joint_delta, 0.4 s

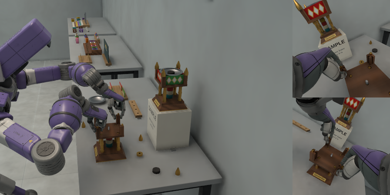R joints 104 49 -58 131 57 -93 72, 486 -110 163, 1 14 -99, 100 3 2, 5, tips 15 32 124, 16 59 126, 6 45 63, -10 43 56. L joints 120 28 -79 102 56 -79 79, 588 1 162, 3 -21 -98, -100 -3 -2, 5, tips 19 -33 124, 19 -61 125, 7 -46 63, -10 -43 55. Torso joints 340. Base. Camera 392 -1307 833, 23 89 -40, 97 -24 2

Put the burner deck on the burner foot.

R503498501499503497499505t500496500i499504500m500500501r500500500 L501500501500501499500506t500504500i501496500m500500500r500500500 B500500500
